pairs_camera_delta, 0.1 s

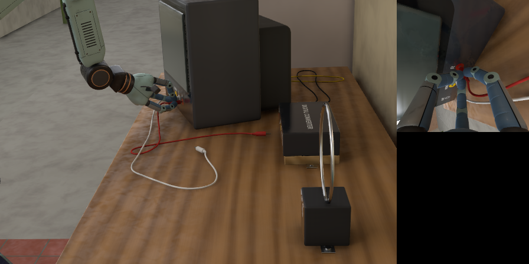R -76 -91 1696, 77 27 58, -52 79 33, 3, tips 0 -7 143, 11 3 145, -11 3 145. Base. Camera 569, -6 -93 -35

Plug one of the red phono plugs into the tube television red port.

position x=+1 y=+0 z=+0 rotation rx=+1.0 ry=+0.0 rz=+0.1 grip=-3 thumb thumb_x=+0 thumb_y=+1 thumb_z=-1 index index_x=-11 index_y=-3 index_z=-5 middle middle_x=+10 middle_y=-3 middle_z=-5 | base forward=+0 left=+0 turn_left=+0.0
